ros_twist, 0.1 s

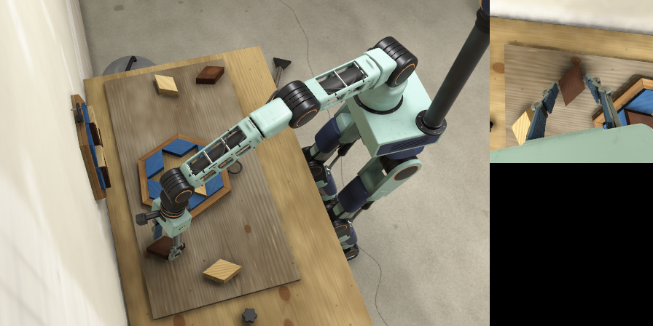R 740 247 58, 19 8 -98, 39 -92 0, 67. Base. Camera 753 865 1509, -18 -48 -86, -96 27 5

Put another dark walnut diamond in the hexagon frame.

twist: {linear: {x: 0.000, y: 0.000, z: 0.000}, angular: {x: 0.00, y: 0.00, z: 0.00}}
gripper: {position: 0.066}
cmd_vel: {linear: {x: 0.000, y: 0.000}, angular: {z: 0.00}}
